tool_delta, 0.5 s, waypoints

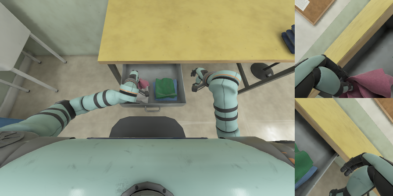R 248 470 262, 0 100 7, 1 -7 100, 42, tips 13 12 104, 17 67 105, 3 67 105. L -65 517 291, 0 96 29, 0 29 -96, 0, tips 13 -30 105, 18 -42 105, 4 -40 105. Base. Head 0 63. Camera 1322, 0 95 32, 100 0 0

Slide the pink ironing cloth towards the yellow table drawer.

R500500500500500500499t500500500i500500500m500500500 L494356366516497492500t505464481i496524486m500510494 B500500500 E500499
